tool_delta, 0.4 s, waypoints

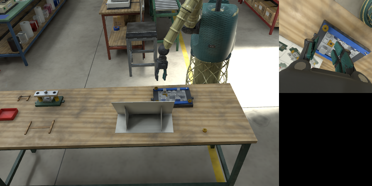R 111 1102 1503, -11 98 -19, 97 15 20, 50. Base. Camera 1276, -3 64 77, 100 5 0

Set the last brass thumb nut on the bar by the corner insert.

R394572438519462498500 B500500500
